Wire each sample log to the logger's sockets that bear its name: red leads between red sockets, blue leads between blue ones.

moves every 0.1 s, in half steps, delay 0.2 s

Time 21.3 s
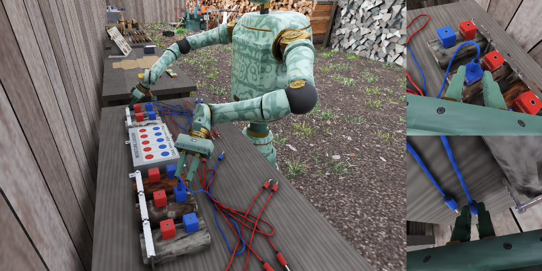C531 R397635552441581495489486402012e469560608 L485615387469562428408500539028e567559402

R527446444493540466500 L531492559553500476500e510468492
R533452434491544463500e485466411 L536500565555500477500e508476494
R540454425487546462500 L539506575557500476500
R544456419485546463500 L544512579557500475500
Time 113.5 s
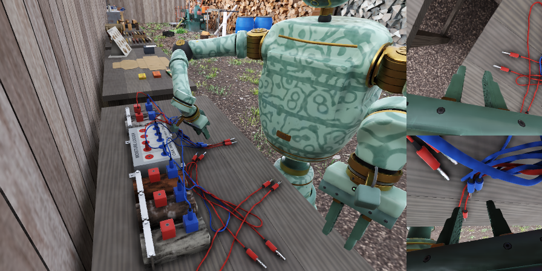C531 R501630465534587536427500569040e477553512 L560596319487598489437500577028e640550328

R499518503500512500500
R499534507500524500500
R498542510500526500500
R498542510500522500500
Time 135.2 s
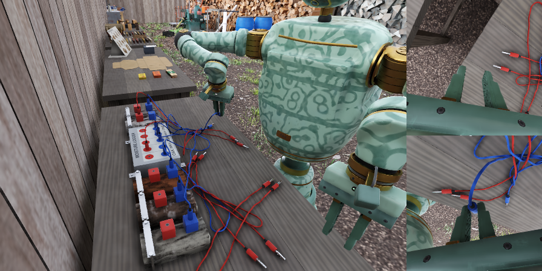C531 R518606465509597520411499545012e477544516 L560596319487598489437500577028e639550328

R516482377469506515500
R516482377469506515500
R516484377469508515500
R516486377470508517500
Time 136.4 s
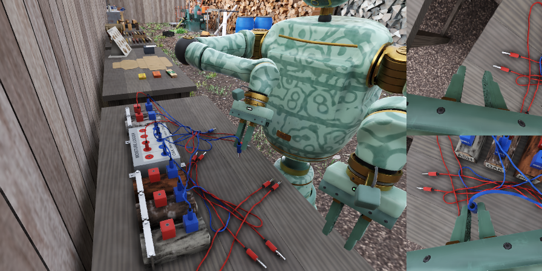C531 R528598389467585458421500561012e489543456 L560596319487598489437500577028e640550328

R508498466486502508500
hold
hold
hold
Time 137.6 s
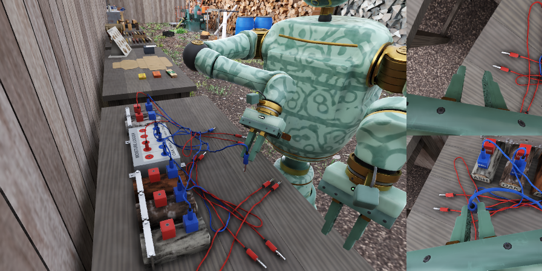C531 R529598382459577450423501564012e492544452 L558596320486598490438500578028e637550329

B490458456
B489452450
B487448446
B487447446
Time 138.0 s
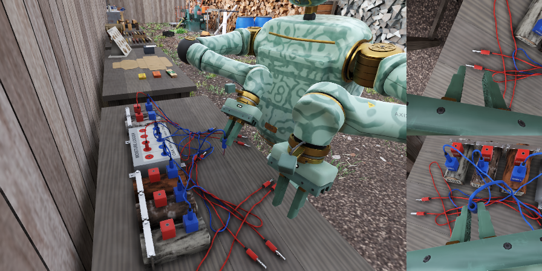C531 R512598408454577455431501573012e485544481 L533596343485598491448500585028e613550341

B488449447
B489454452
B491462460
R503500497501500502500 B494471471
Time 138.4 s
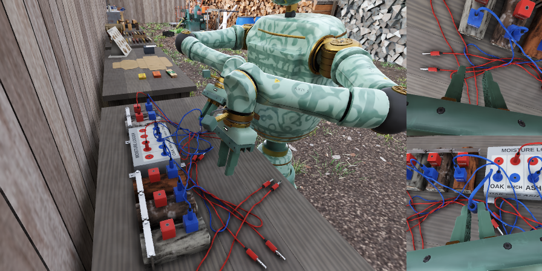C531 R496598443448576462443501582012e480544519 L507596375484598493461500592028e586550361

B497483483
hold
hold
R502498495
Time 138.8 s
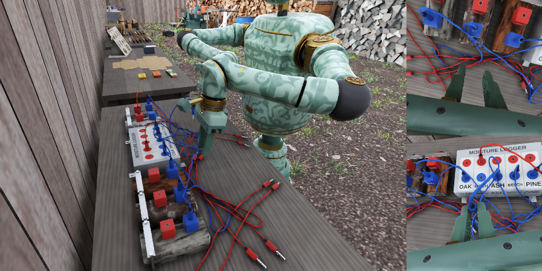C531 R491598457445576465448501585012e480544534 L498596389484598494467500594028e576550370

hold
hold
hold
hold
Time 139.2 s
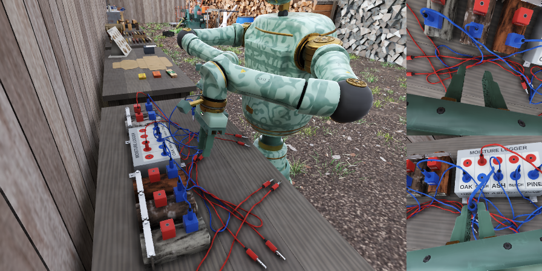C531 R492598456445576466448501585012e480544533 L499596388484598494467500594028e577550370

R497494497 L503500497501508493500
R488490496500502500500 L505502496505518485500
R463496489500506500500 L510508487505528476500
R440506479500508500500 L516514476507536469500
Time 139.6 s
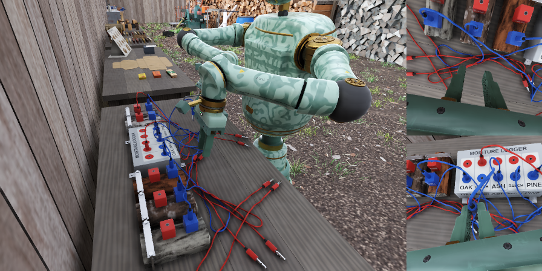C531 R491597456445576466448501586012e480544533 L499596387488599496472500596028e575550370

R421514472500508500500 L524522464505542465500
R414522470500508500500 L531528455503544464500
R417534472500506500500 L538534445498542464500
R425548475500506500500 L542538439496542463500
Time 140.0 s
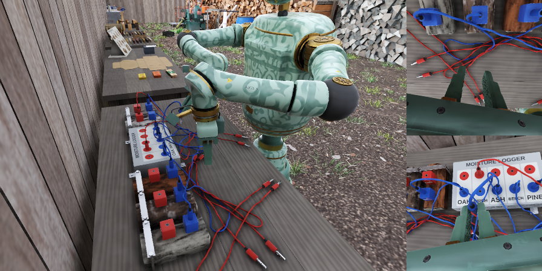C531 R475600450443577470454500589012e480548533 L504601380512599500501500600028e569550372

R442564481 L545544436492542464500
R460572486500504500500 L546548433490542465500
R479560491 L548550433486542465500
R492540497 L545552436484542467500
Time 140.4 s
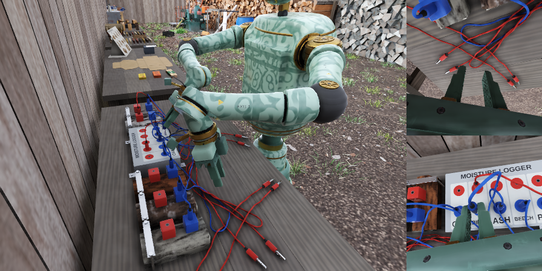C531 R462612445443577472457500590012e482556531 L513610367535593488532500595028e566554373

R500520500 L543554441483542468500
R503506501 L537556448479542470500
L531558455475544471500
L524556464475542476500
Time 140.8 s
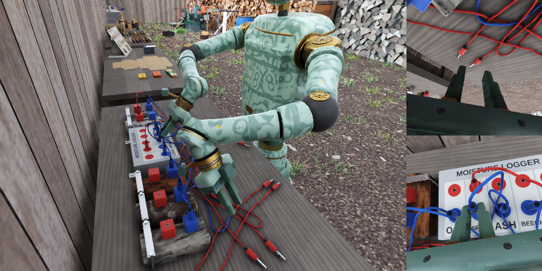C531 R461618444442577472457501590012e483560530 L522622354549580465559499581028e565561375

L516548476480534482500
L510536487485524489500
L505522496491514493500
hold
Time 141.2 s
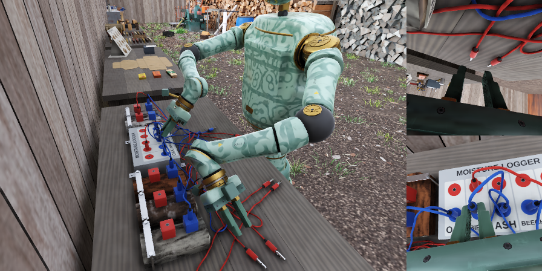C531 R461618445442577472457500590012e483560530 L526632348548566442577500564028e566569377

hold
L500498500
hold
hold
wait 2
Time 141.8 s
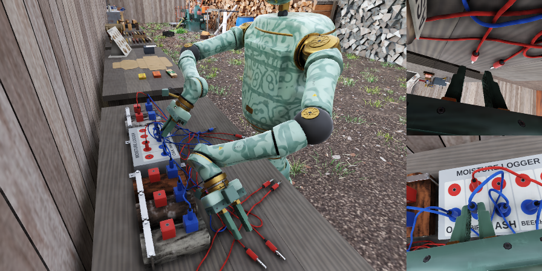C531 R461618445442577472457500590012e483560530 L526633348548564440578500562028e566570378

hold
R501506502
R499514503
R499520503
R501520502
R500518500e503504497
R503518501
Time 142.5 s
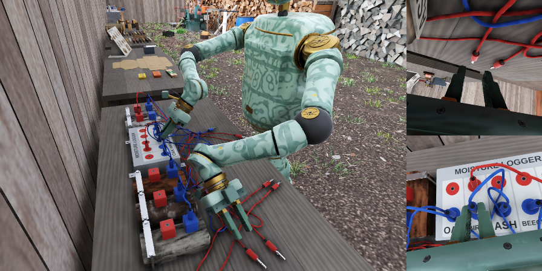C531 R461621445442577472457500590012e484562530 L526633348548564440578500562028e566570378

R503510501500500500500
hold
R503502501
hold
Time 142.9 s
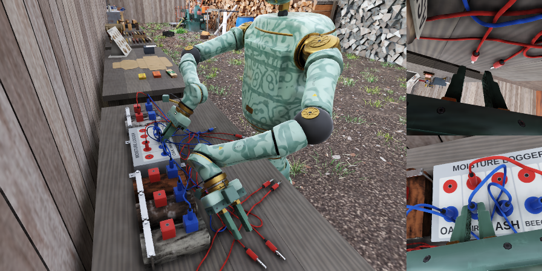C531 R461624445442576472457501590012e484563530 L526633348548564440578500562028e566570378

R503504501
R503510501
R501520502
R501528502
R503532501
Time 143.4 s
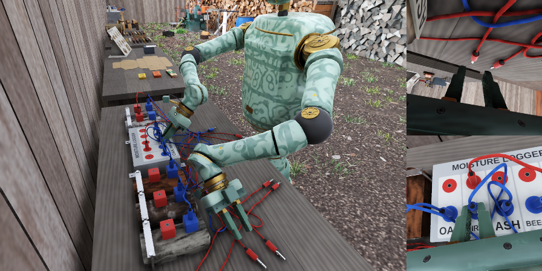C531 R461626445442576472457501590012e485564530 L526633348548564440578500562028e566570378

R501534502
R503534501
R503530501
hold
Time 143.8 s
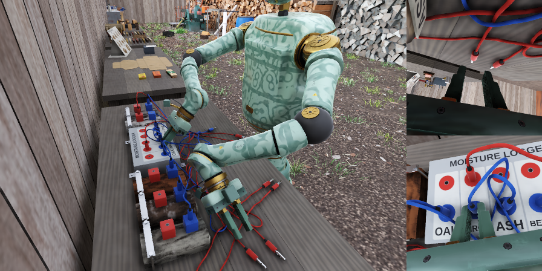C531 R461628445440575471457501590012e486566529 L526633348548564440578500562028e566570378

hold
hold
R503516501 L508516482500498500500
R503504501 L519530466500498500497
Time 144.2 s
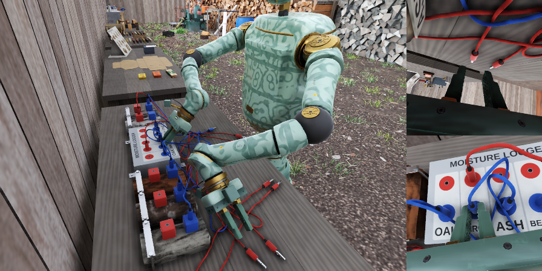C531 R461628445440574471458501591012e486566529 L526633348548564440578500562028e566570378

R503502501 L522538463
L518536471500500500500
L515532483
L508526492
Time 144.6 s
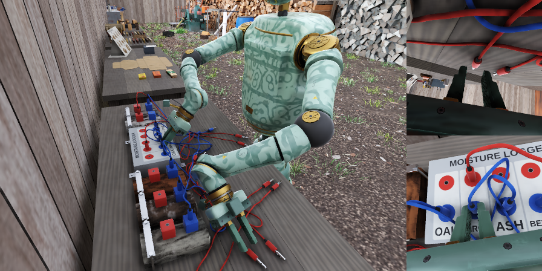C531 R461628445441576472457501590012e485566529 L530640341549564441578500563025e567573378

L502514499
hold
hold
R503502501501500497516 L500502500500500500493
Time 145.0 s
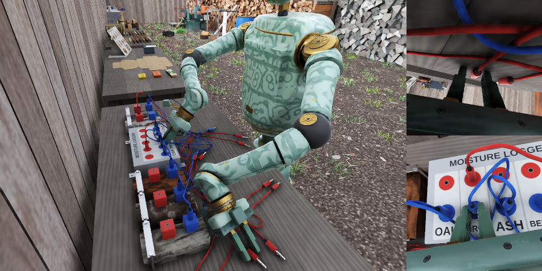C531 R461628445441576472457501590012e486566529 L531644340549564440578500563025e567574379

hold
hold
L501502502503500501500
hold
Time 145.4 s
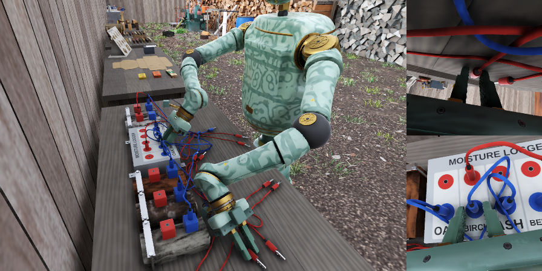C531 R461629445442577472457501590028e486566529 L530644340549564440578500563018e567574380

hold
hold
L501502502500500500481
hold
hold
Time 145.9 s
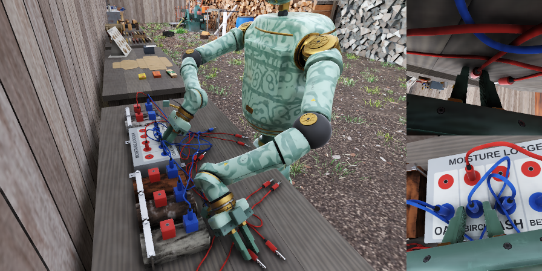C531 R461629445442577472457501590028e486566529 L530644340548564440578500563016e567574379

hold
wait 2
R513484505e493486503 L501486502
R526468511 L497466503503498501500
R541446520 L492434506507492506500
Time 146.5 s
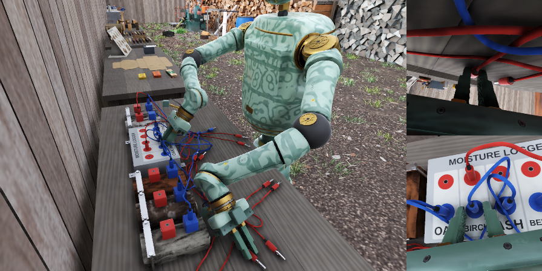C531 R462628445442577472457501590028e485565530 L530643340549564440578500563012e568574379

R550434527501498497500 L483412511510486509500
R554436532507494486500 L470402517516478517500
R549450536515490472500 L459404521523470523500
R546470544523486460500 L447410528525464529500
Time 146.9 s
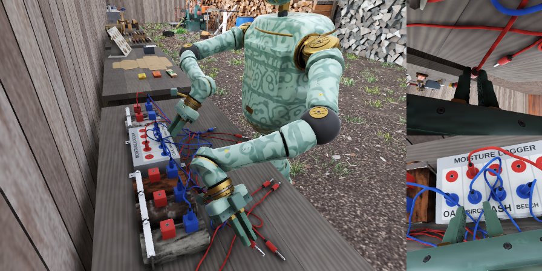C531 R472616450446579472455501589028e481558534 L527627342548572450572501570012e569566375

R545488553528484454500 L437416537524460533500
R549502562530482451500 L430426546523462534500
R554508569530482451500 L424430553522462537500
R555516577533482454500 L421440561519460540500
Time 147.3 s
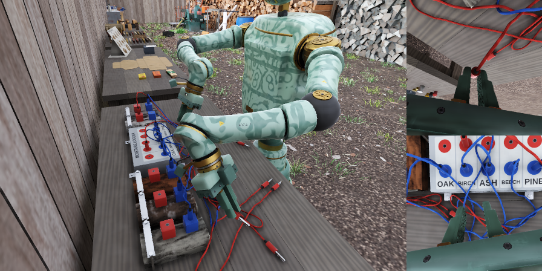C531 R482612461475595484445500584028e479553540 L514609350540589476550500587012e563556375

R556524579536482455500 L418448564515460541500
R556530579537482454500 L415458567513460542500
R554536577538482456500 L414466570509460544500
R550542574539482458500 L413476573506460545500
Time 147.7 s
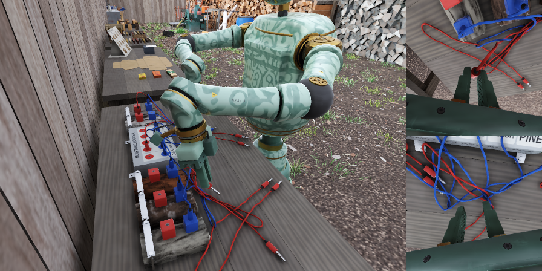C531 R493616477507600507435500576028e478552545 L497598363516599496523500597012e559550376

R546544565540482460500 L418484573503462544500
R538548556542482461500 L422494573501462545500
R531550544541482464500 L425500570498462546500
R520546528533486471500 L431508568493462546500
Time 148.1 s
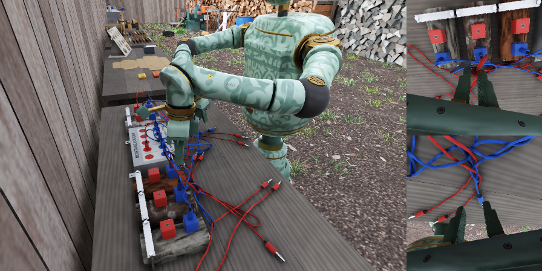C531 R502626491532587537425499566028e479557540 L479594378485599499494500600012e558552376

R511536517524490479500 L438516565490460545500
R506520508 L445526561485460543500
R502506504504498498500 L453532554484462541500
L461544546485468537500
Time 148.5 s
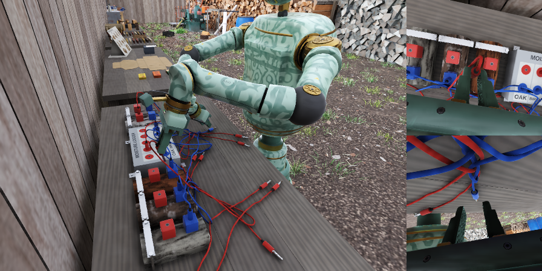C531 R505633495541573554420500560028e484563532 L466597392458589484465500594012e557558378

L470554536486476529500
L481550521492486516500
L491540510
L499522503
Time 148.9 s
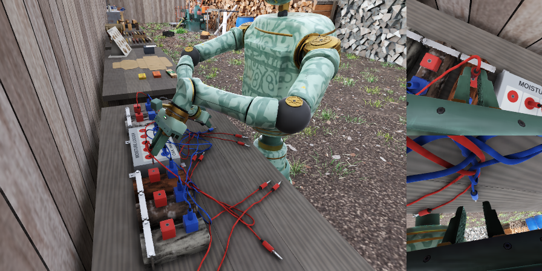C531 R505633495541573555420500560028e484563531 L459608399446577467448500585012e553567384

hold
hold
L500498500
hold
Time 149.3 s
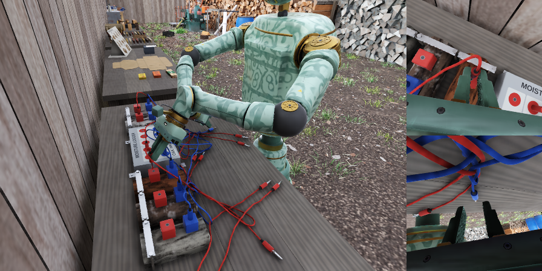C531 R505633495541573555420500560028e484563531 L458611399445577467448499585012e553568384

L503506501
L504514505
L504518505
L503518501
L502520499
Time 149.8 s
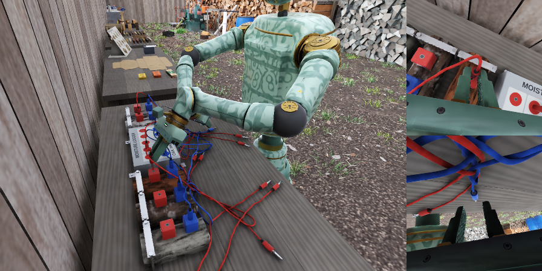C531 R505633495541573555420500560028e484563531 L459612400445577467448499585012e553570385

L501518502
L501512502
hold
L500504500500500500500
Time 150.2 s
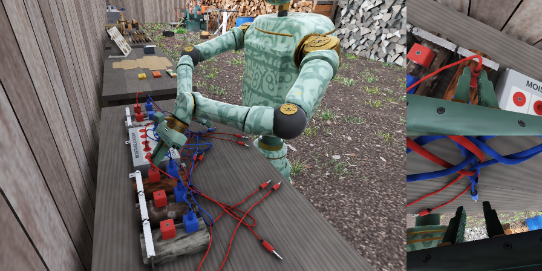C531 R505633495541573555420500560028e484563531 L459616400445577467448499585012e553571385

hold
hold
L500512500
L500522500
L500532500
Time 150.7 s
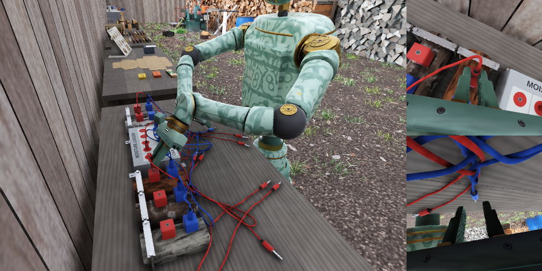C531 R505633495541573555420500560028e484563531 L459617400445577467448499585012e553571385

L500534500
L500540500
L500540500
L500532500
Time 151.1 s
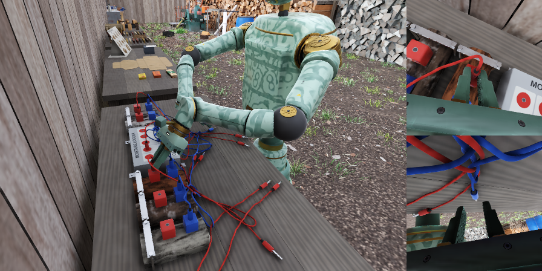C531 R505633495541573555420500560028e484563531 L459620400444576466448499585012e554573386

hold
hold
R508516514493504505500 L502518499
R519530529485508511496 L500508500
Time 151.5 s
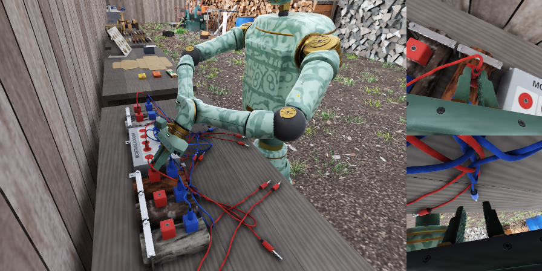C531 R505633495541573555420500560028e484563531 L459621400444575466448499585012e554574386

R520536533485508511500 L501506502
R517534525489506509500 L501504502
R511532515
R506524508
